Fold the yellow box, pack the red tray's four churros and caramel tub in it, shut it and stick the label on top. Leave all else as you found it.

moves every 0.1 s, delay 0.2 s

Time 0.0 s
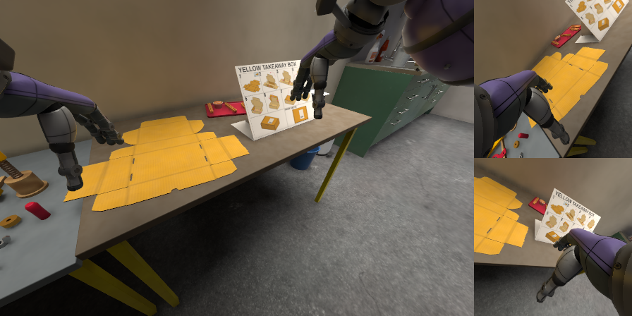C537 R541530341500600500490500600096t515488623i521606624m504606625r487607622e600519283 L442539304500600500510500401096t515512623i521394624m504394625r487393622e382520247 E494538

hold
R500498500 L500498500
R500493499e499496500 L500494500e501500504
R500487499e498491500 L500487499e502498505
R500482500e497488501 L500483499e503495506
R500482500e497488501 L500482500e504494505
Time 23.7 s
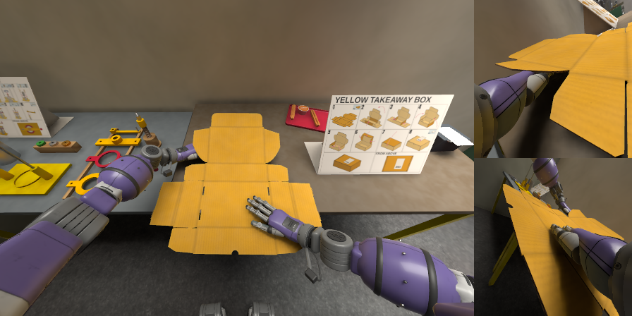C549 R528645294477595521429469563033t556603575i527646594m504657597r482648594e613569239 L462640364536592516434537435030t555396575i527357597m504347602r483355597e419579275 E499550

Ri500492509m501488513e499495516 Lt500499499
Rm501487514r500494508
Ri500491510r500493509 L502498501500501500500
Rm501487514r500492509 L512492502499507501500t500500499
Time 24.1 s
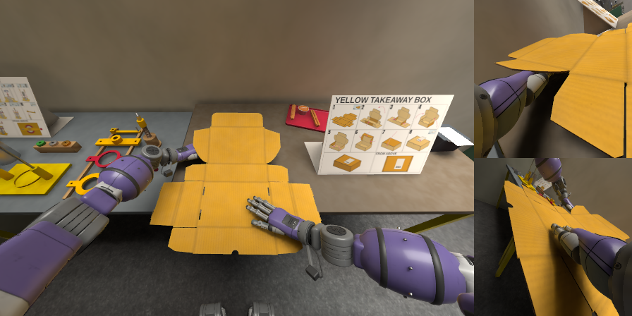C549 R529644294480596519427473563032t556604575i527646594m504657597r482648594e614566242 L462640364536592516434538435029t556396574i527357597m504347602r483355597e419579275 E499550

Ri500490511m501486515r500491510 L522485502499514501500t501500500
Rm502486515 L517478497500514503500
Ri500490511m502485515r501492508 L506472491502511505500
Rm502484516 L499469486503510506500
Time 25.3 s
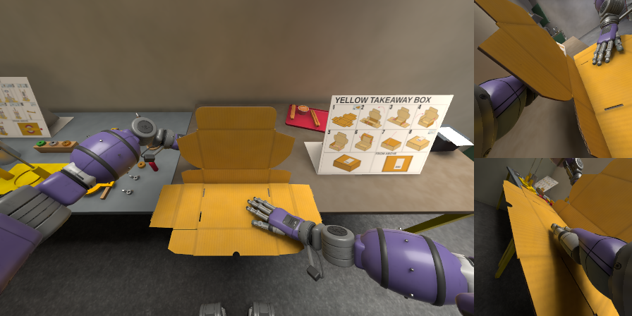C549 R529644294479596519427471562030t556604575i527643597m505654601r483644598e615566242 L470616345528596503406528481029t554396574i527357597m504347602r483355597e407568276 E499550

Rm500483516 L509501471490507503500
Rr499495505 L507504471489505503500
Ri498491509 L506507471488503504500t503501500e496498498
Ri498492508r499495505 L508507474487501506500e499497502
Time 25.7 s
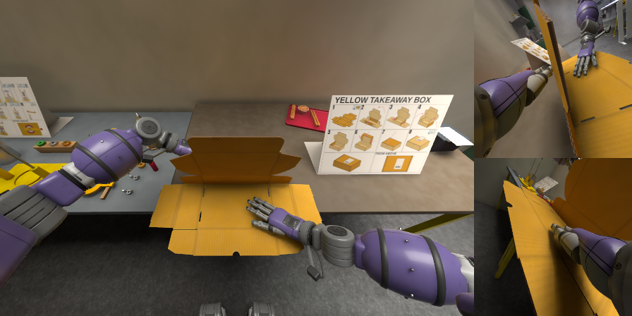C549 R529644294479596519427471562029t556604575i527643597m505654601r482645598e615566242 L474616332523596486403521488029t554395574i527357597m504347602r483355597e405568275 E499550

Rr499494506 L509506478485501507500t503501500e503498506
Ri499491509 L511505480485500508500t504502500e507499508
Rr500494505 L510505482485499509500
Rm501483516 L509506483486499508500
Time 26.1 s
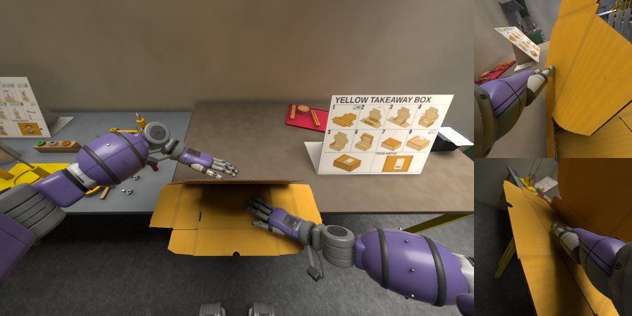C549 R529644294479596519427471562029t556604575i527643597m504654601r482644598e615566241 L477618320513593465401509486029t556396574i527357597m504347602r483355597e406567276 E499550

Rm501482516r500495505 L508509484488500507500t501501500
Ri499492509r500493507 L505512487494500504500t501501500
L503515490t498499500
Ri499492508r500494506 L501516493
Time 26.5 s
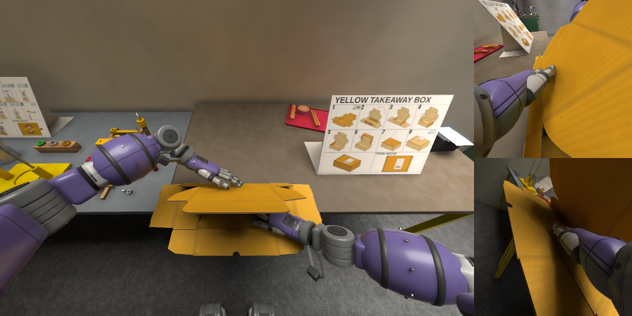C549 R529644294479596519427471562029t556604575i527643597m504654601r482644598e615566242 L480621313505587451401497484031t558397574i527357597m504347602r483355597e409568278 E499550

Ri499493507r500494506 L500517496t498499500m500501501
L501519496499501502500
Ri499493507 L501519496i497501502m498501502
L501515498m496502503r500501501
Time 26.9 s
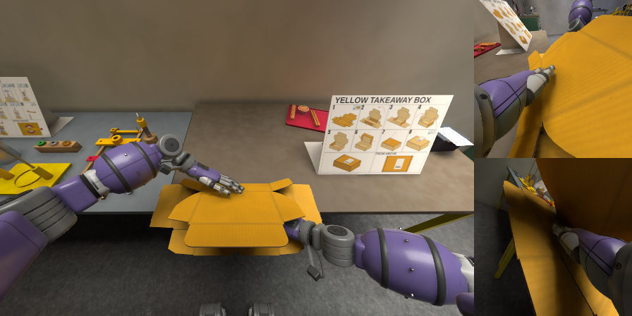C549 R529644294479596519427471562029t556604575i526643598m504654602r482644598e615566242 L480627310507587451401499484032t556396574i530355595m507343597r483355597e409571276 E499550

L501512498i495503504r499501502
Rr501495506 Li494505506m495505507r499501502
Rm502482516 Li493505506m494506508
Ri500494506 Lm493507509r499502503
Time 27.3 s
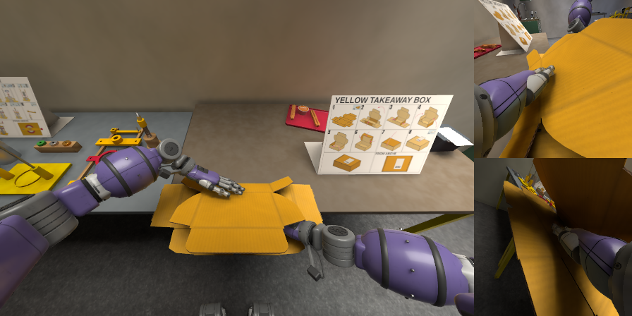C549 R529644294479596520427471562029t556604575i526643598m504653602r482644598e615566242 L480628310510587452401503484034t556396574i531354593m508342595r483353596e409572275 E499550

Rr501496504 Li492505507m493509511r498502503
Li492506507m492510511r498503503
Rm502482516 Li491506507m492510512r499504504
Rr501497504 Li490506507m492510512
Ri500494506 Li490506506m492511512r499501501
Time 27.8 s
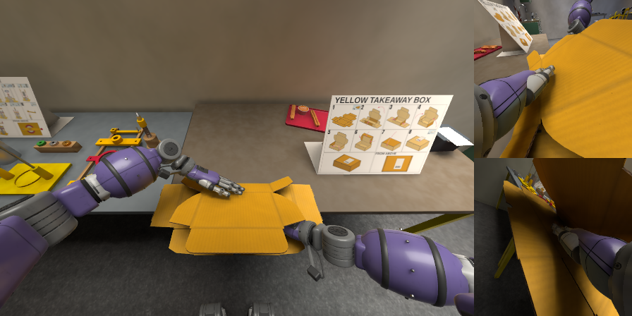C549 R529644294479596520427471562029t556604575i527643598m504654602r482644598e615566242 L480628310511587452401504484032t556396574i530355595m506343598r482355598e409572275 E499550

Lm492510510
Rr501497503 Li490506506m492510510
Lm493510511r500501500
Ri499495506 Lm493512513r501500500
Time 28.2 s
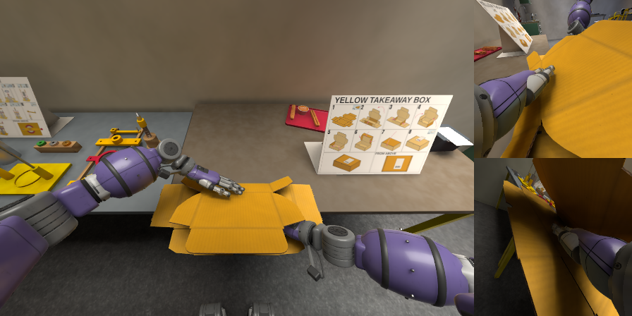C549 R529644294479596519428471563029t556604575i527643597m504654601r483645598e615566242 L480627310511587453401504484031t556396574i528356596m505344599r481356598e409572275 E499550

Li491507507m493513513
Rm502481517 Lm493514513r502501501
Ri499495505 Li491507507m493514513r501500500
Lm493514513r501500500
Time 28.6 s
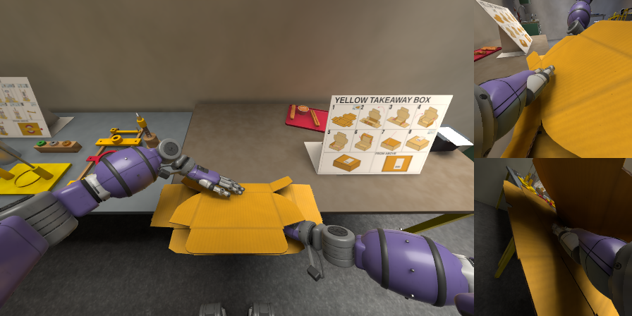C549 R529644294479596519428471563030t556604575i527644597m504654601r483645598e615566242 L480627310511587453401504484031t556396574i527356596m504345599r482356598e409572275 E499550

Ri499496504m502480517 Li490506506m493513513
Ri499495505 Lr501500500
Rr500496504 Lm494514513
Rm502480518 Lm494514514
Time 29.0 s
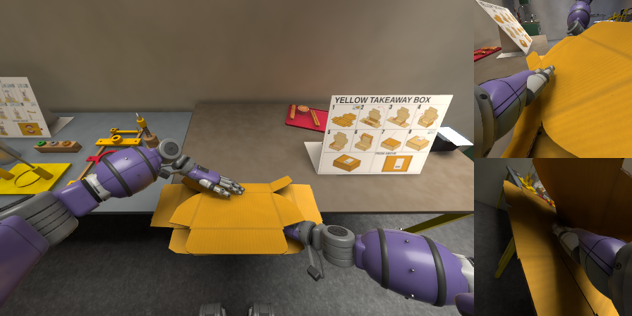C549 R529644294479596519427471563030t556604575i527644597m505654601r483645597e615566242 L480627310511587452401504484031t556396574i527357597m504345600r482356598e409572275 E499550

Lr500499500
Lm494514514
Rm502479519 Lm494515514
Li495503502
